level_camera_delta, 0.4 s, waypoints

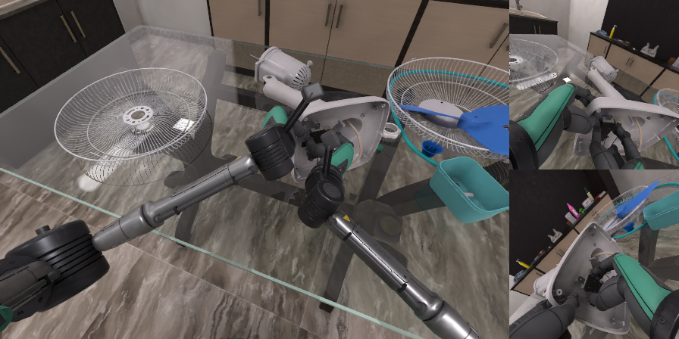R 135 420 434, -32 30 90, 95 11 30, 20, tips 14 26 124, 24 60 126, 7 61 126, -10 43 56, -22 42 51. L 98 392 433, 66 62 41, 52 0 -85, 5, tips 15 -48 119, 24 -68 124, 6 -68 124, -10 -43 56, -22 -42 50. Camera 542, -2 78 63, 100 2 0

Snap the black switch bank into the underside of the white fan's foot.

R501500499500500500515t501494500i502513500m500513499r500498508l501498506 L500499498499503499495t500485493i497522492m499520491r500500500l500500500
